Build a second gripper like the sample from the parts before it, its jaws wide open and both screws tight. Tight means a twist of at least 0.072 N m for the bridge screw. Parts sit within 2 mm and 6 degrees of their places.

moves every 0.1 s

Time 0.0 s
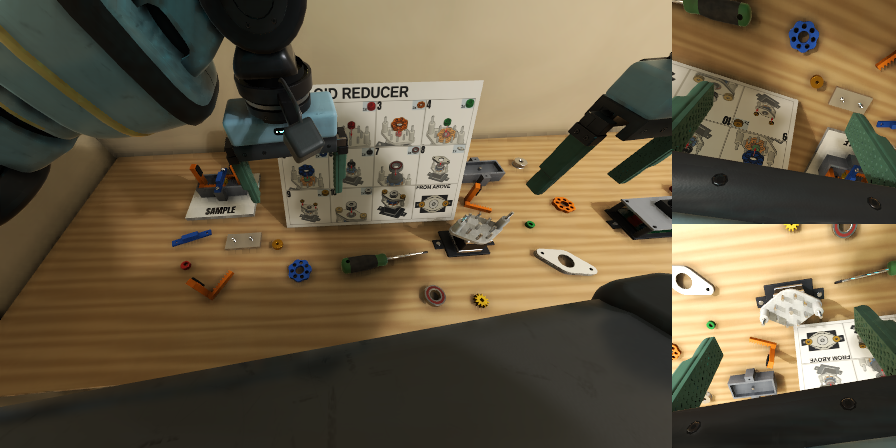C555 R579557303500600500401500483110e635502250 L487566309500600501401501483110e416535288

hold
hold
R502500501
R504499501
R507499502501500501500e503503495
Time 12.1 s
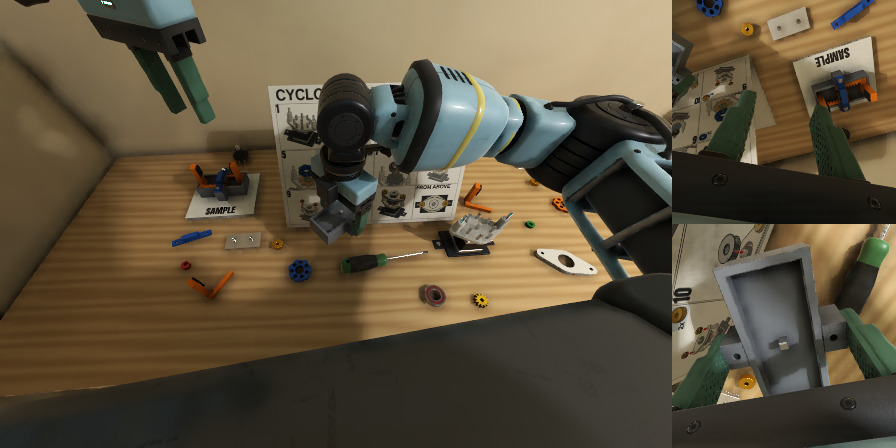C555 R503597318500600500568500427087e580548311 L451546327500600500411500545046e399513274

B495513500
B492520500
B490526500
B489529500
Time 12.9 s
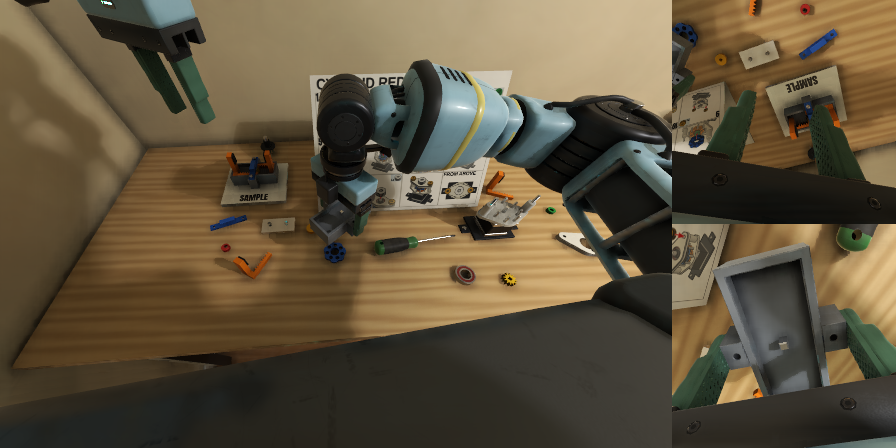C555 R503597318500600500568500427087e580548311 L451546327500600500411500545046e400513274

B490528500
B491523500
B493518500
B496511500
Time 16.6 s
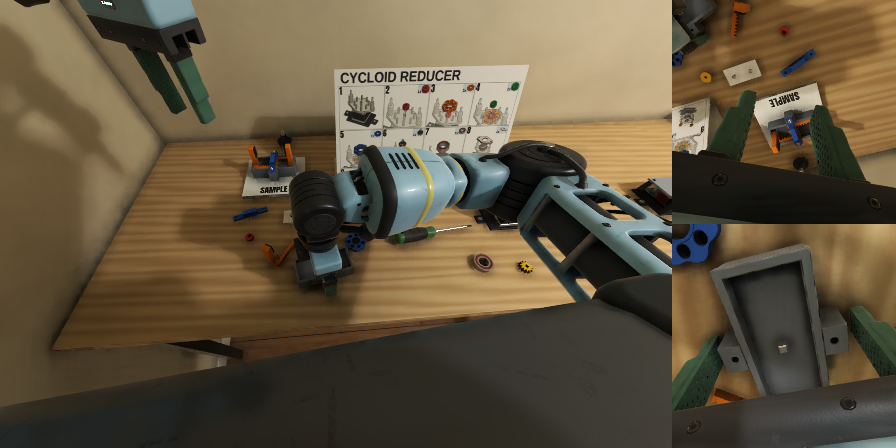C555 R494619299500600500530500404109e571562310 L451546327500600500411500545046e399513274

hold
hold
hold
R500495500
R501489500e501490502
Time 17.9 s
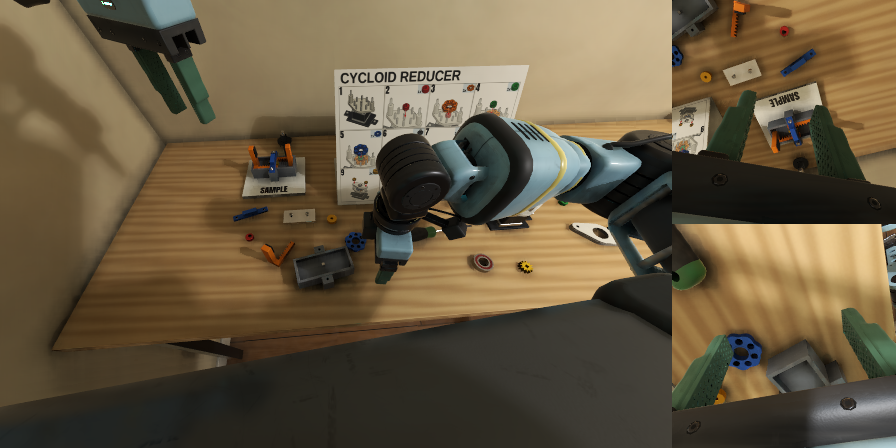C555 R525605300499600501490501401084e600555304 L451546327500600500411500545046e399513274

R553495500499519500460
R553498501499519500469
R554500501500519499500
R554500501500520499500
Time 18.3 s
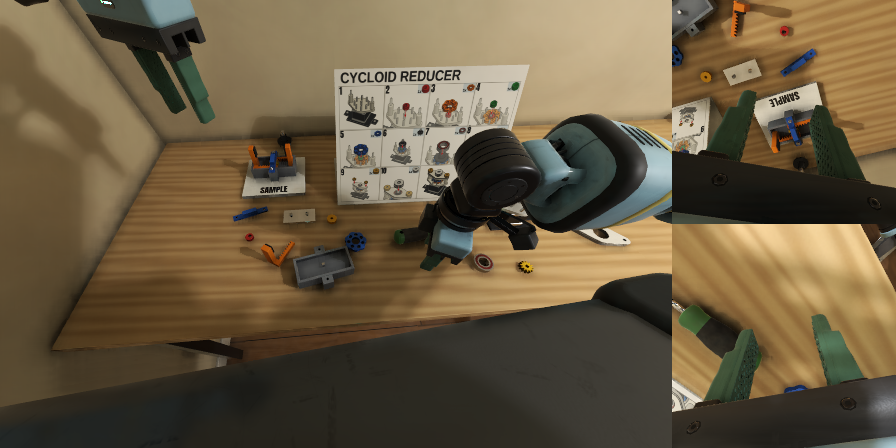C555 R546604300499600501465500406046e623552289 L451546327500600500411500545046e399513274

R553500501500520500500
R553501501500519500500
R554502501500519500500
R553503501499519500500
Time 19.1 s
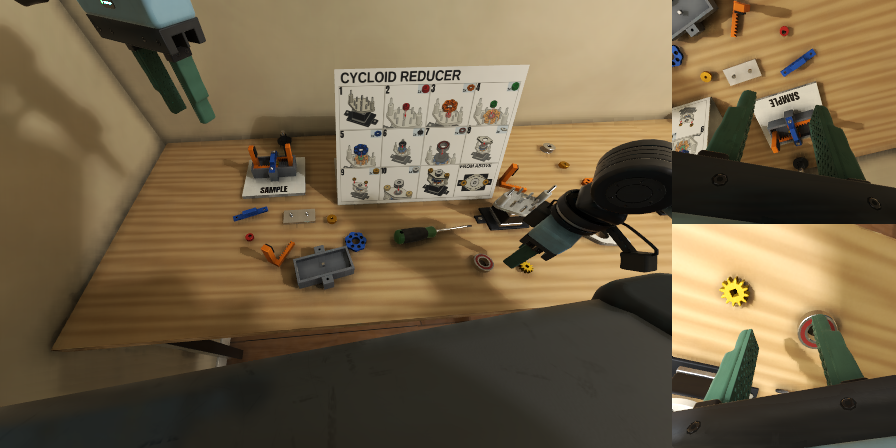C555 R595608302499600500416499445046e647543247 L451546327500600500411500545046e399513274

R544513501500516500500
R534514500500512500500e503497481
R520512500501507499500e502501489
R508509501501503499500
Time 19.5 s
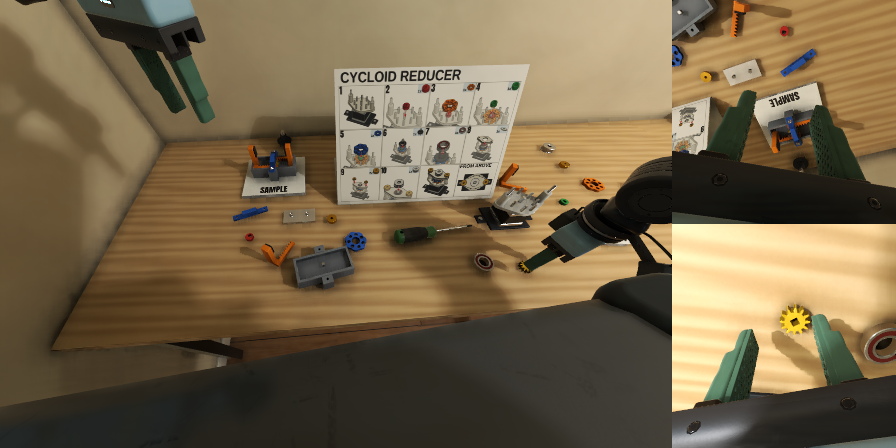C555 R608614302500600500409500459046e649541238 L451546327500600500411500545046e399513274

R502505501
R500502500
hold
hold
R497502499
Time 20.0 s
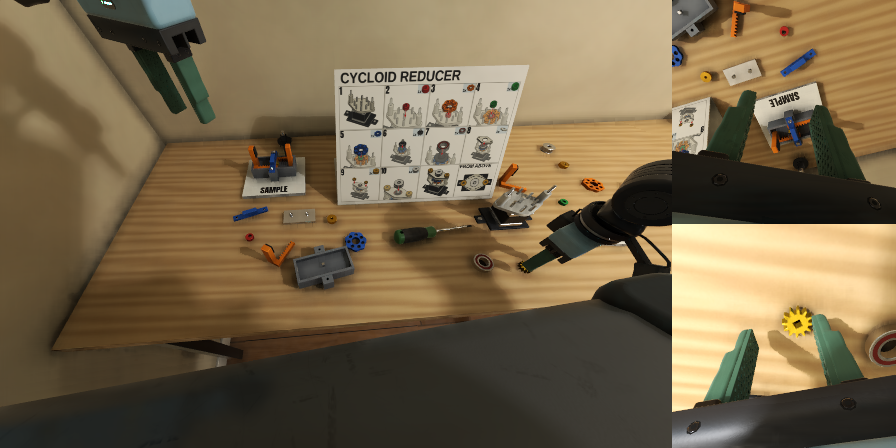C555 R608615302500600500409500459046e649542238 L451546327500600500411500545046e399513274

R494504498500499500500
R493508498
R494510498499499500500
R497509499
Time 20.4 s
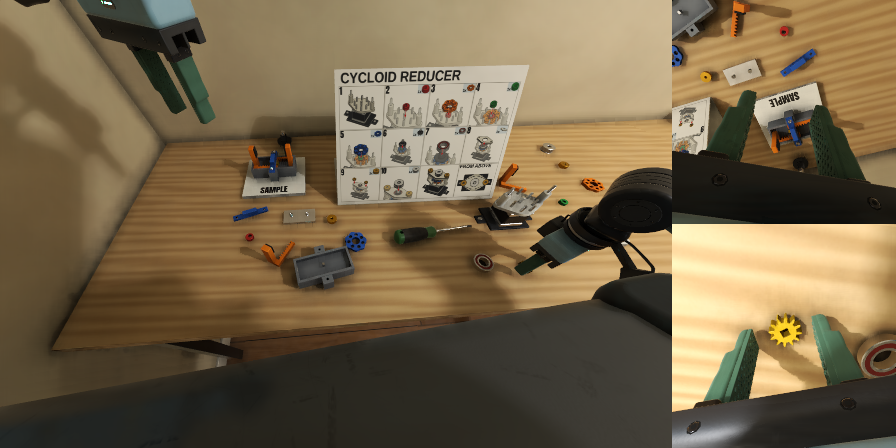C555 R605618301500600500409500458046e648542240 L451546327500600500411500545046e399513274

R499507500
R500505500
hold
hold
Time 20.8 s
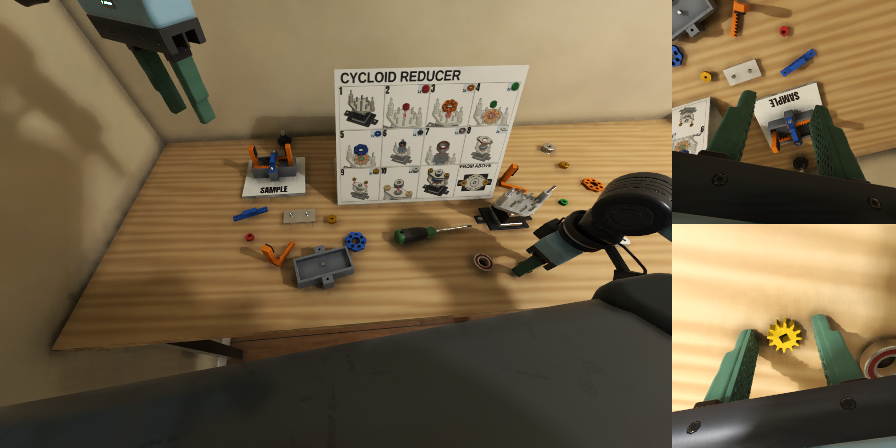C555 R605620301500600499409500458046e648542241 L451546327500600500411500545046e399513274

R500499500500500500460
R500499500500500500460
R500500500500500500460
hold
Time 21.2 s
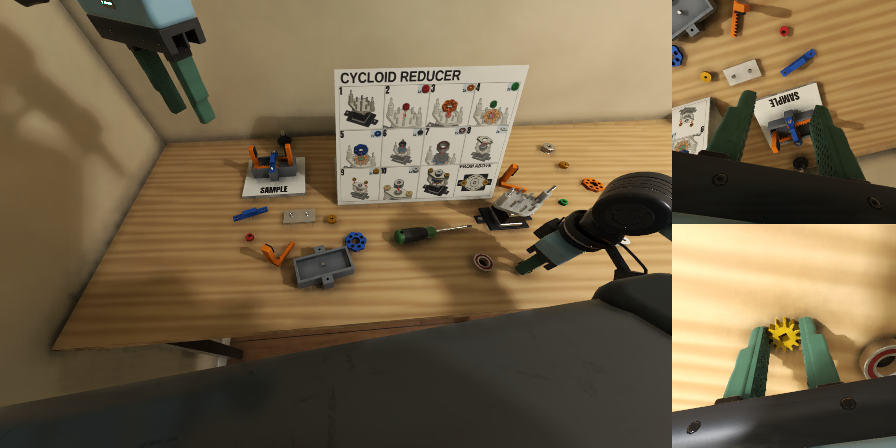C555 R605620301500600499409500458026e648542241 L451546327500600500411500545046e399513274

hold
hold
R499495500
R496490500
R486486500500502500500
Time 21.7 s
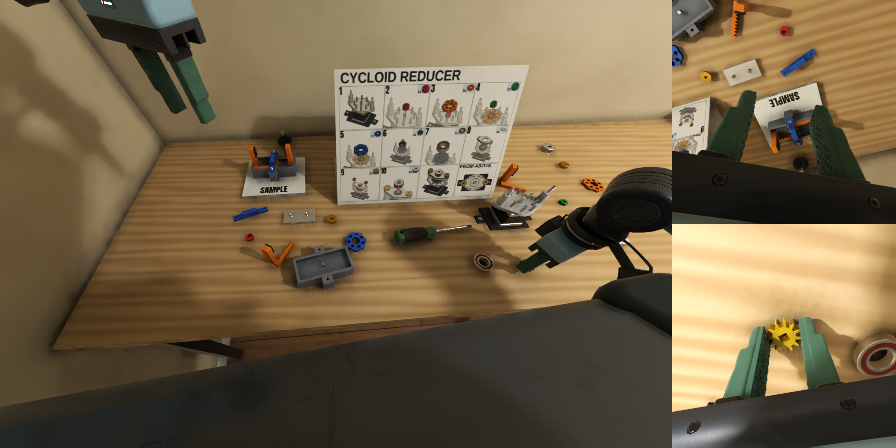C555 R604617301500600500409500458026e648542241 L451546327500600500411500545046e399513274

R473484500500503500500
R460486500500504500500
R451490500500505500500
R447493500500505500500
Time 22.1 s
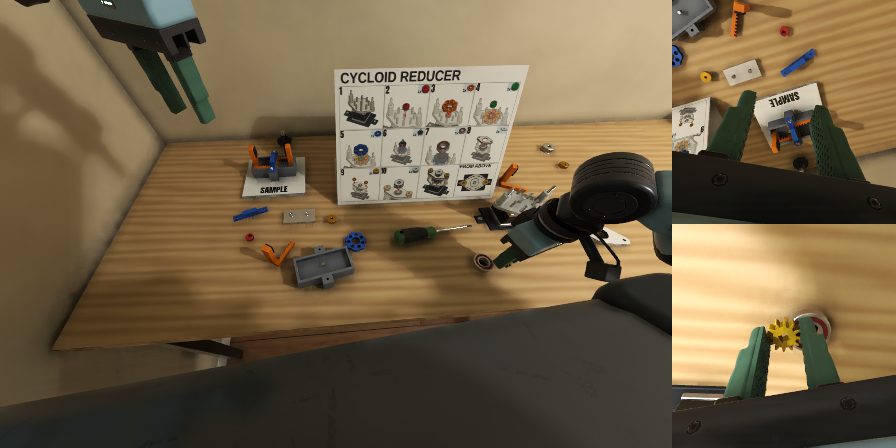C555 R586611301500600500406500465026e646545251 L451546327500600500411500545046e399513274

R446493500500505500500
R445495499500506500500e477512551
R444496499500506500500e472510553
R444498500500505500500e466511553
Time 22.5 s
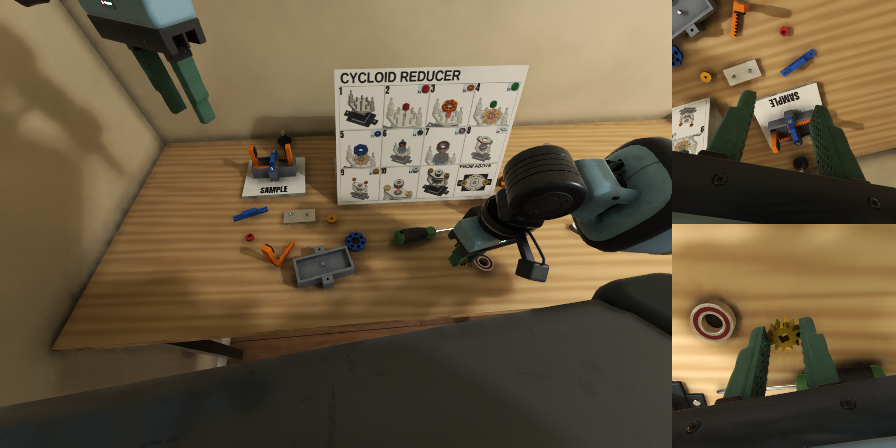C555 R561609300501600500404501472026e637550273 L451546327500600500411500545046e399513274

R445499500499505501500e462511549
R446499500500506501500e459510545
R447500499500506500500e454509542
R446499499500506500500e449509539
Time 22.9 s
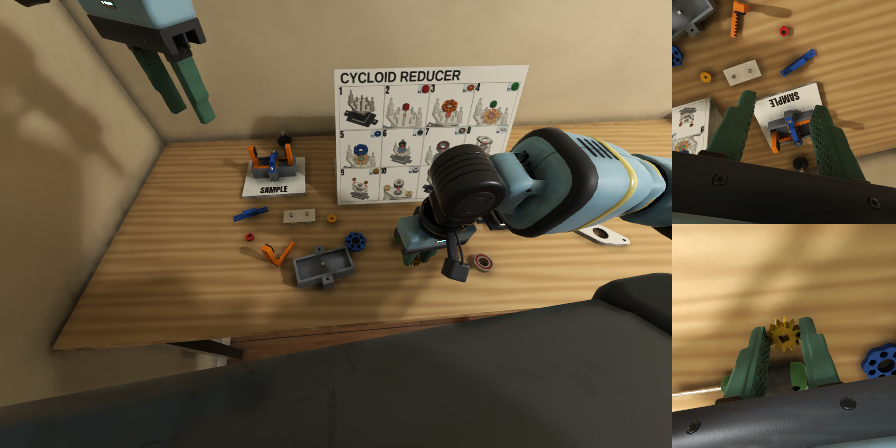C555 R538609300500600500402500481026e618555293 L451546327500600500411500545046e399513274

R444498500500506500500e446507535
R445498500500505500500e445507529
R446497500500505501500e446503523
R447497499500505501500
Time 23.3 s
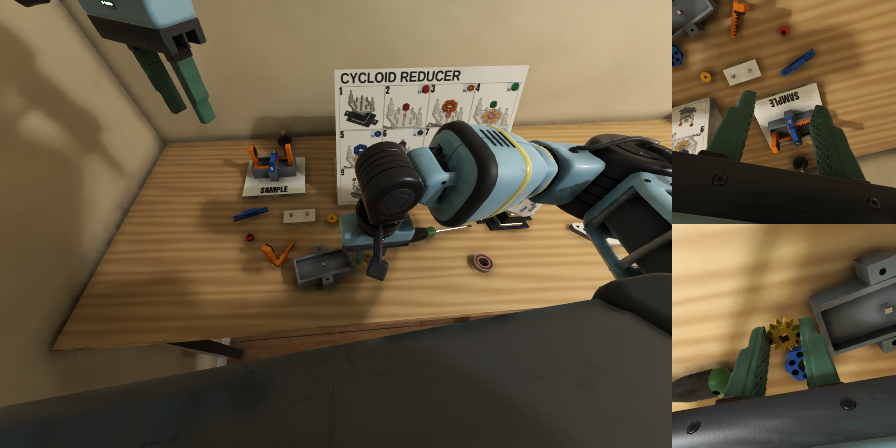C555 R514608300500600499401500489026e594557307 L451546327500600500411500545046e399513274

R448497499501505500500
R453500499501505500500
R462504500500504501500
R478507500500502501500
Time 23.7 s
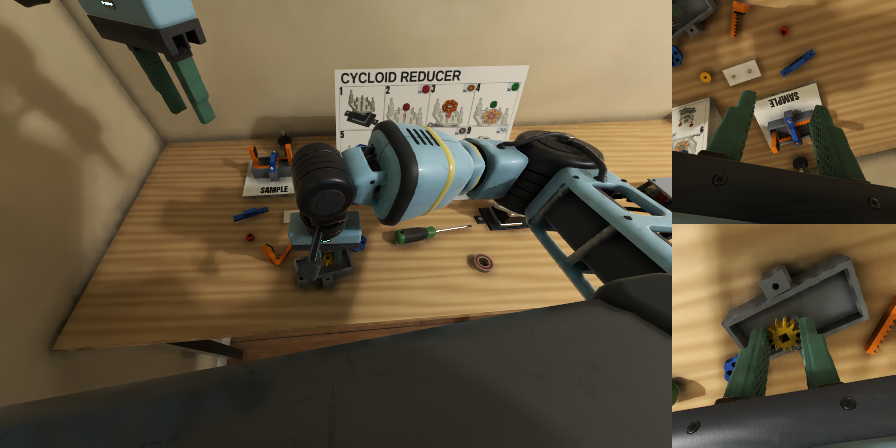C555 R495608299500600500400500496026e573559311 L451546327500600500411500545046e400513274

R491507500
R497504500
hold
hold
hold
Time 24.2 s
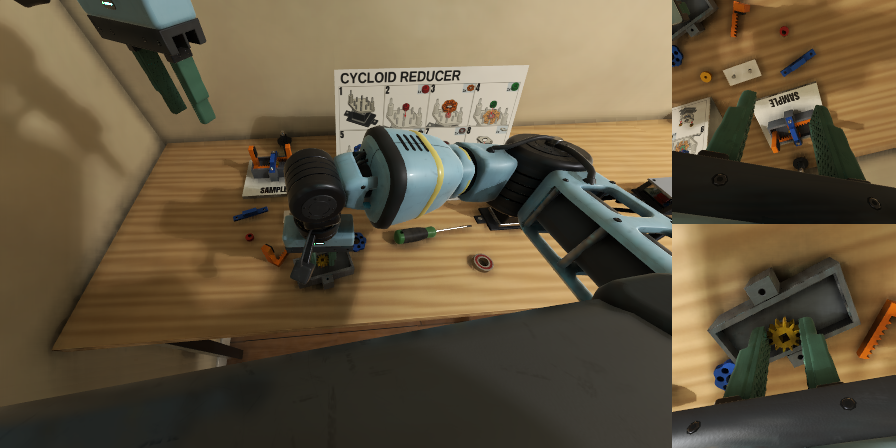C555 R494610299500600500400500496026e570560311 L451546327500600500411500545046e399513274

R501501500500502500500
R501502500500503500500
R501503500
R500505500
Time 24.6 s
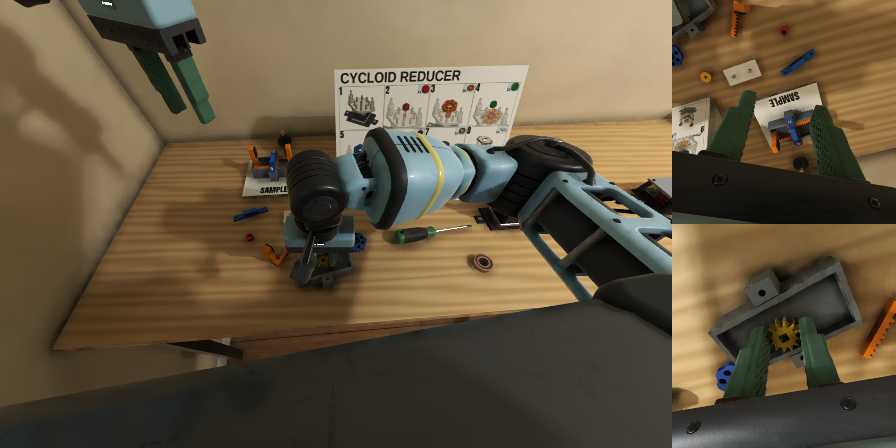C555 R494611299500600500400500499026e571560311 L451546327500600500411500545046e399513274

R500506500
R500506500
R500507500
R500507500
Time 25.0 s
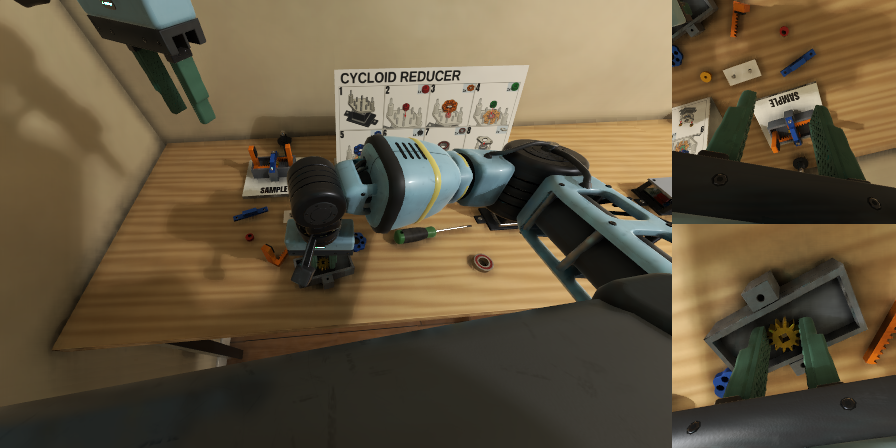C555 R494613299500600500400500498026e571562310 L451546327500600500411500545046e399513274

R500504500
hold
hold
R500502500500500500515
R500502500500500500512
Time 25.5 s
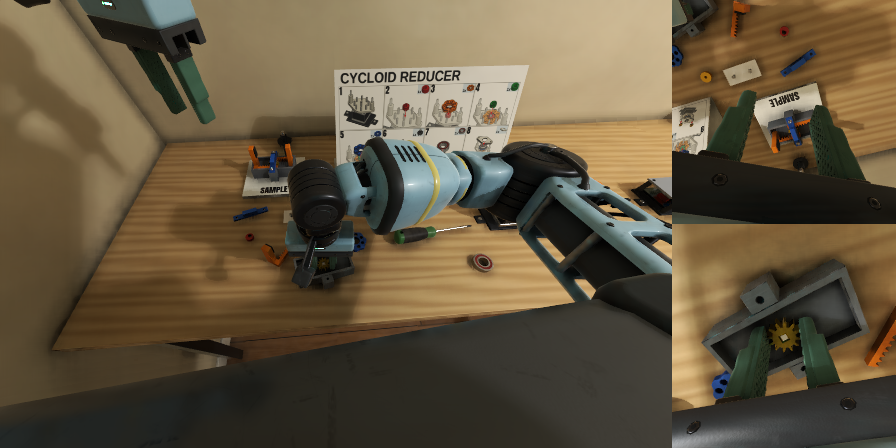C555 R494614299500600500400500498028e571562310 L451546327500600500411500545046e399513274

hold
hold
hold
hold
R501495500
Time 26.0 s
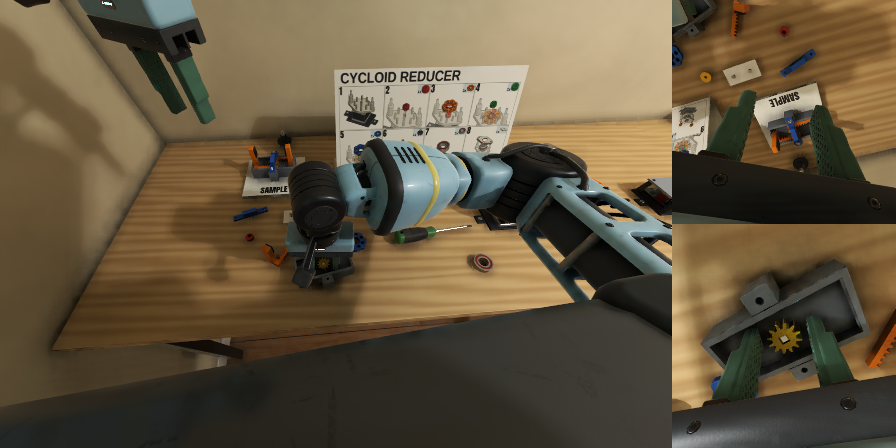C555 R494614299500600500400500498038e571563310 L451546327500600500411500545046e399513274

R503489501500499500500e502490502
R510480503500497500500
R519473505500495501500
R530468508500493501500
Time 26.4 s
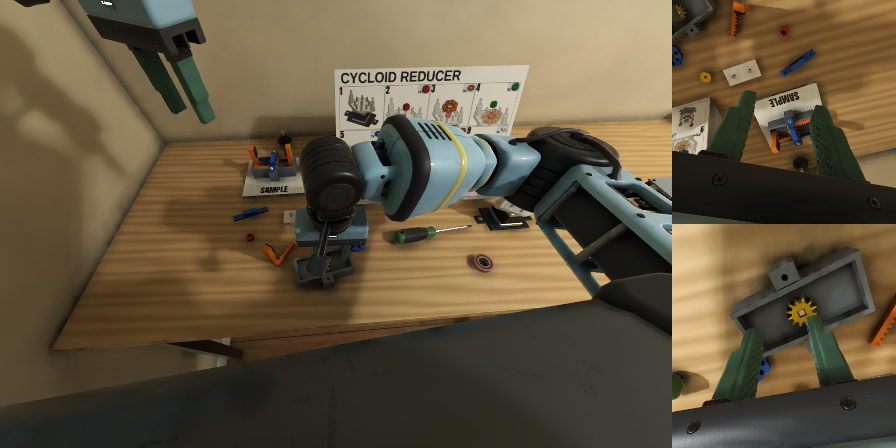C555 R498607301499600500400499494038e576557311 L451546327500600500411500545046e400513274

R538468510500491501500
R540468511500490501500
R541468511500490501508
R542470511501490501500
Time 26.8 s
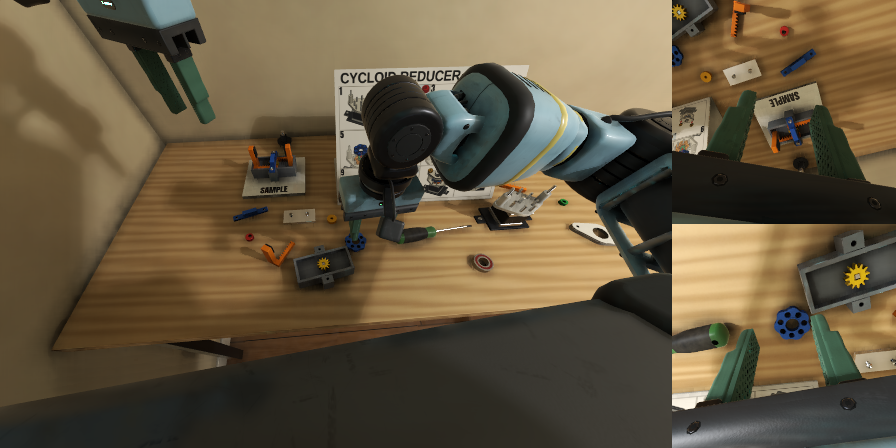C555 R515592305497600501402497480044e593550308 L451546327500600500411500545046e399513274

R544475511501490501500e543485482
R546484512501489501500e543491478
R549492513501488501500e544496473
R551497514501488501500e543499469
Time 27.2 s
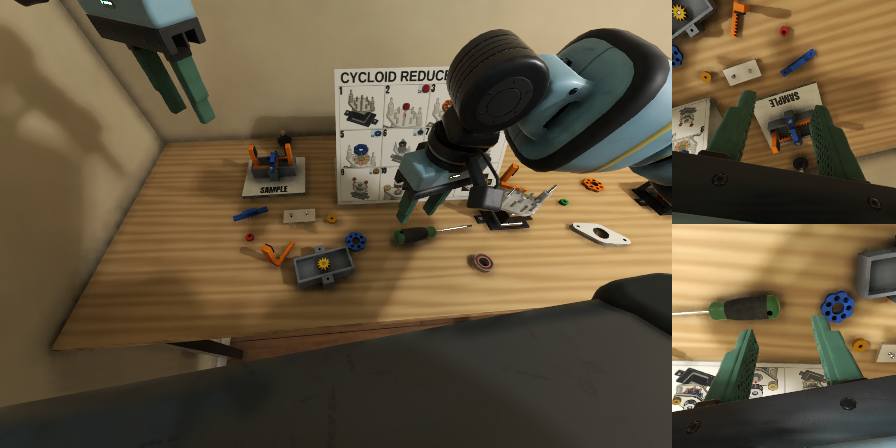C555 R539584312495600502408496462046e613546298 L451546327500600500411500545046e399513274

R551499515501488501500e542500466
R552500514501488501500e538499464
R552500514501488500500
R553500514502488501500
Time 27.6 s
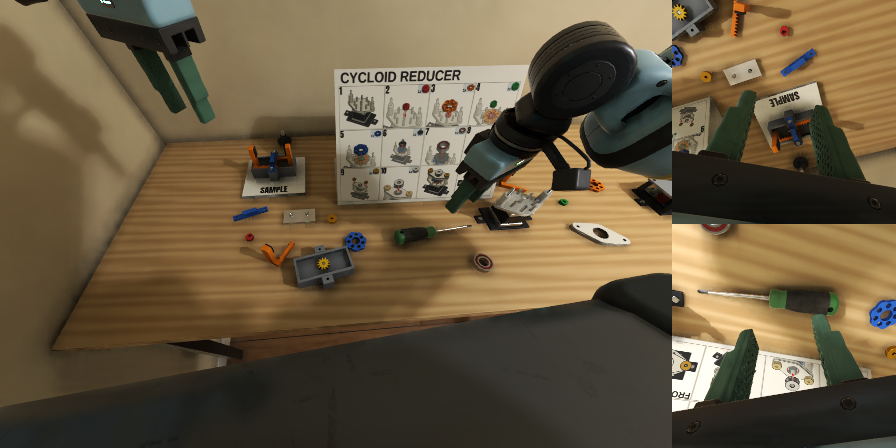C555 R561584318493600502416495445046e630546282 L451546327500600500411500545046e399513274

R553500514502488501500
R553500514502488501500
R552500514502488501500
R551500515502488500500
